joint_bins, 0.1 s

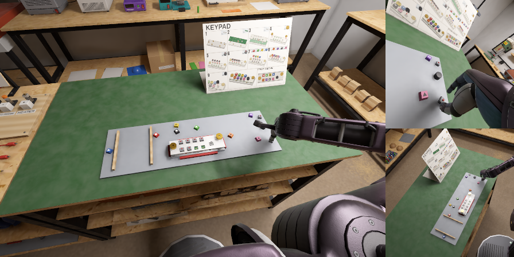R joints 95 98 -125 125 29 -70 102, 339 -450 52, 2 -4 -100, 58 -81 4, 13, tips 12 21 104, 12 57 105, 5 37 62, -8 34 55, -18 32 50. Torso joints 725. Base. Head -24 52. Camera 119 -34 559, 57 -25 -78, -40 -92 0

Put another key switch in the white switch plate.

127 127 127 126 127 129 130 42 128 128 128 128 128 128 128 128 128 128 128 128 128 128 128 128 128 128 128 128 128
